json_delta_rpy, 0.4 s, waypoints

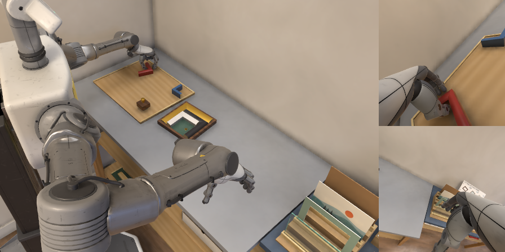R 428 -418 377, 0 0 -100, 100 0 0, 104, tips 9 -10 133, 25 112 135, 6 113 135, -11 113 131. L 593 690 35, 8 0 -100, -100 3 -8, 31, tips 15 -27 134, 26 -74 136, 6 -74 135, -11 -44 71. Base. Camera 81 -916 1194, 31 65 -69, 91 -42 1

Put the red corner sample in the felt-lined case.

{"right": {"position": {"x": -0.1, "y": 0.0, "z": 0.1}, "index": {"index_x": 0.1, "index_y": 0.0, "index_z": 0.0}, "middle": {"middle_x": 0.1, "middle_y": 0.0, "middle_z": 0.0}}, "left": {"position": {"x": -0.2, "y": 0.1, "z": 0.1}, "rotation": {"roll": 0.1, "pitch": 0.0, "yaw": -0.1}, "grip": 0.13, "thumb": {"thumb_x": 1.4, "thumb_y": -7.2, "thumb_z": 0.0}, "index": {"index_x": 0.0, "index_y": 11.4, "index_z": -0.3}, "middle": {"middle_x": 1.0, "middle_y": 8.7, "middle_z": 0.0}, "ring": {"ring_x": 0.0, "ring_y": 0.0, "ring_z": 0.1}}, "base": {"forward": 0.0, "left": 0.1, "turn_left": 0.0}}
